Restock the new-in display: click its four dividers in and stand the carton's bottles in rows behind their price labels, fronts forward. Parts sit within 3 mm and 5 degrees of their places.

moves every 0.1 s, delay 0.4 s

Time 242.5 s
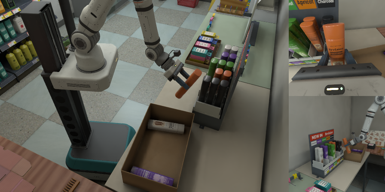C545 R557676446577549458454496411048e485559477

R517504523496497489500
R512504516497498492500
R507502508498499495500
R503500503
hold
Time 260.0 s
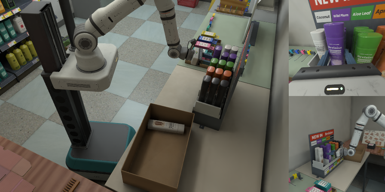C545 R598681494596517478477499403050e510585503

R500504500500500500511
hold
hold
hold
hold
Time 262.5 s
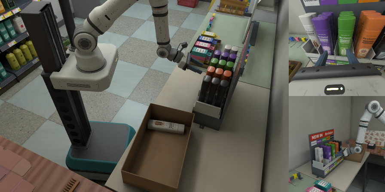C545 R577688484587543476475496403061e501572496

R480510466505501519500
R478510466505501519503
R477509466506500520500
R476508466507499519500
R475506466507499519500
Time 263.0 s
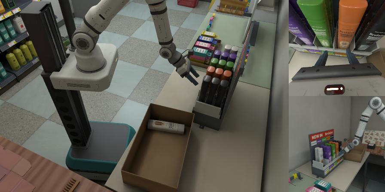C545 R568694466566572478474494403061e494566482

R473506466508499519500
R472504465509499518500
R469504464509498518500
R469501465510498517500
R468500466510498517500
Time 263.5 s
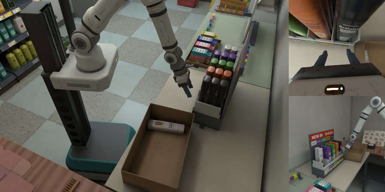C545 R556698448539591488477497403064e489564469

R468500466511498516500
R467501466512498516500
R469504469512498514500
R473506473510498512500
R481508482507499508500
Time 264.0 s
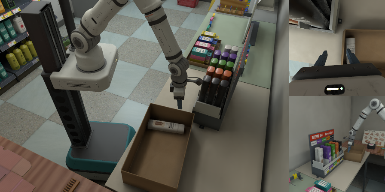C545 R541699430509599505480507402064e487568455

R488509489504499505500
R494507495
hold
R500500501500500500500
hold
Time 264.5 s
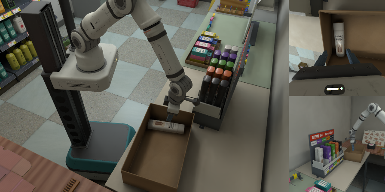C545 R528702417489597522480520404064e487576442

R500500500
hold
hold
hold
R499503500
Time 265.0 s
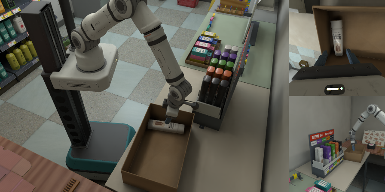C545 R527703416487597523480520404064e487577442

R498508501
R497516501
R497523500
R497528501
R498529503
R499527506
R500525507
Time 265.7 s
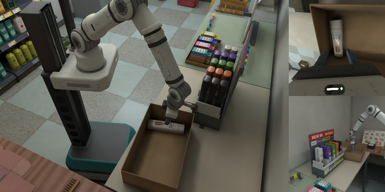C545 R526708416487597523480520404064e489580440

R500523506
R501520505
R500517503
R500514501
R500510500
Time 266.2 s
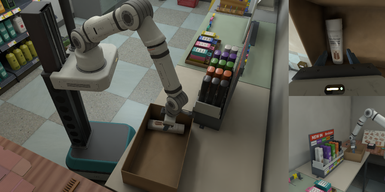C545 R525722418487596523480520404064e494588437

R500506500500500500481
R500503501
hold
R500501500
hold
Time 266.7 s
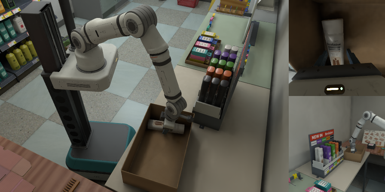C545 R526729419487597523480520404064e496593436

hold
R500498499500500500492
R500494498
R500484496
R500474494
R501462491500500500504
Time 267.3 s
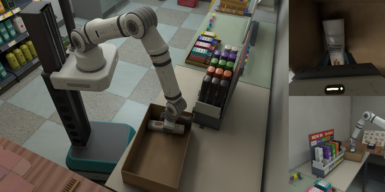C545 R526730419487596523480520404050e496593436

R501454490
R502448490
R502448493499500499500
R505454502497500497500
R509463514496501495500
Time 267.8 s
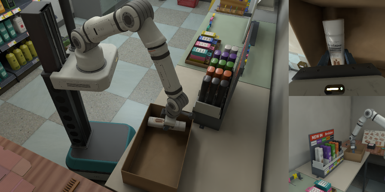C545 R526715416487597523480520404049e491584438

R513475529494501493500
R516484541492502490500
R518492549491502488500
R519496553490502486500
R520499553490501485500
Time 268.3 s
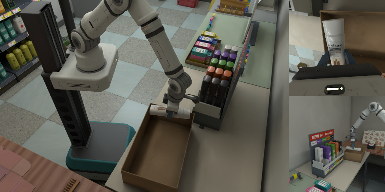C545 R530695420494598517481516403050e483568448

R521500552490501484500
R522499550491501483500
R523498548491501482500
R525497545492501482500
R527495543492500481500
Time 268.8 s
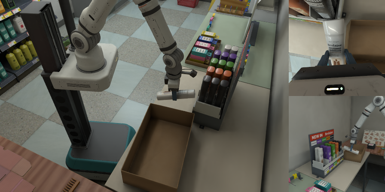C545 R540693446519598499480503402050e481558468

R529493541492500481500
R531492540493499481500
R533491539494499481500
R534491538495499480500
R535489538495499480500
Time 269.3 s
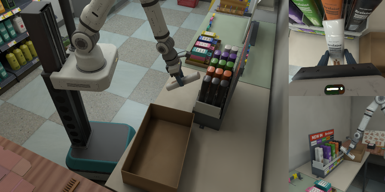C545 R553691469550586485479495402050e483557484

R535489538495499480500
R535489539496499480500
R535489539497499480500
R535489540497499480500
R534490539497499480500
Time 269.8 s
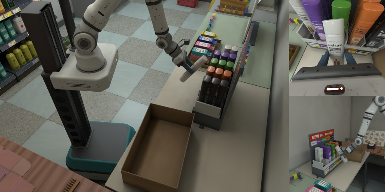C545 R570686489576562479478494403050e492564498

R530491536498500481500
R526493532499500483500
R520494524499500487500
R514496516499500490500
R508497508
